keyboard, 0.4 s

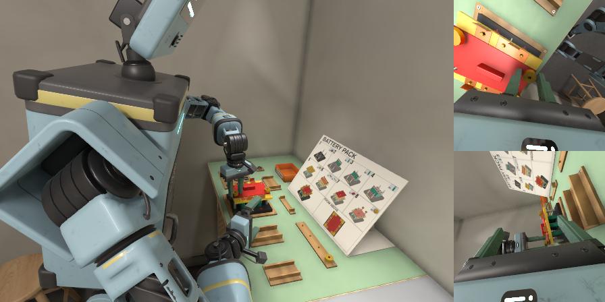R 95 504 635, 54 0 84, 1 100 -1, 110. L 33 534 818, 0 100 0, -86 0 -50, 32. Base. Camera 633, 0 40 92, 100 0 0

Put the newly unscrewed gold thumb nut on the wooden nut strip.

L> e47
